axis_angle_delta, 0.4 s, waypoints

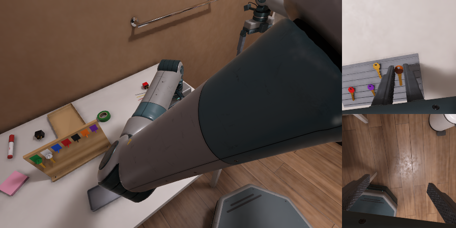R 689 -209 163, 0 0 -100, 0 -100 0, 128. L 497 285 72, 1 -7 -100, -22 97 -7, 19. Base. Camera 46 458 655, 64 -20 -74, -37 -93 -6

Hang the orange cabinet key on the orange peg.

right position: 0.0 0.0 0.0
left position: -0.2 2.5 2.6; rotation: -0.51 -0.05 0.86 32.0; gripper: 1.2
base: 0.0 0.0 0.0
